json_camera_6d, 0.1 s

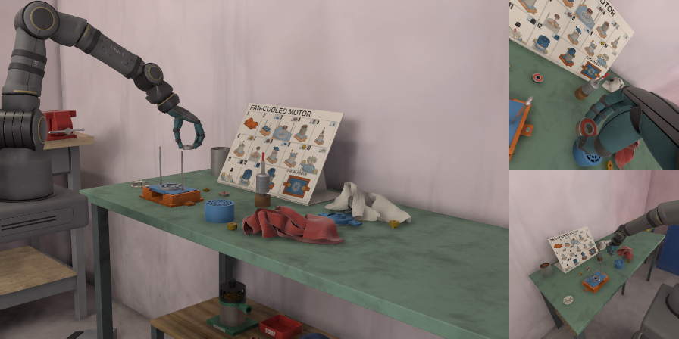R -186 -70 1719, -1 98 19, 97 -4 23, 26, tips 13 20 104, 20 58 105, 5 59 105. Base. Camera 463, 1 -98 -20
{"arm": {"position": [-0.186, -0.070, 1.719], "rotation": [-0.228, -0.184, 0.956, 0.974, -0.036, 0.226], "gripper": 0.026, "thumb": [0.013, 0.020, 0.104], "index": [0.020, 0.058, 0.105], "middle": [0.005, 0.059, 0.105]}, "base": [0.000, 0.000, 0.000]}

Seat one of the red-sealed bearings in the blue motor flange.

{"arm": {"position": [-0.218, -0.093, 1.775], "rotation": [-0.270, -0.181, 0.946, 0.963, -0.044, 0.266], "gripper": 0.011, "thumb": [0.013, 0.030, 0.102], "index": [0.019, 0.053, 0.104], "middle": [0.005, 0.054, 0.104]}, "base": [0.000, 0.000, 0.000]}
